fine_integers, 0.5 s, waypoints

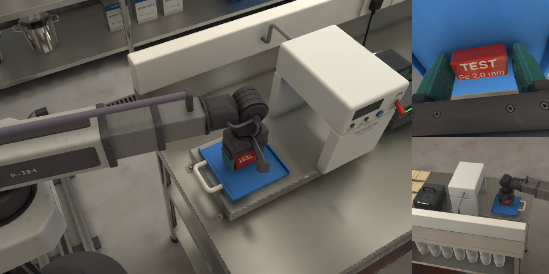R 589 -119 82, 0 0 -100, -100 0 0, 74. Camera 246 -565 838, 30 56 -77, 88 -47 0
58877,-11873,8249,22192,-22236,-11,7416

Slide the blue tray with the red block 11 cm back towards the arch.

58872,-11876,11045,22196,-22241,-22,7416
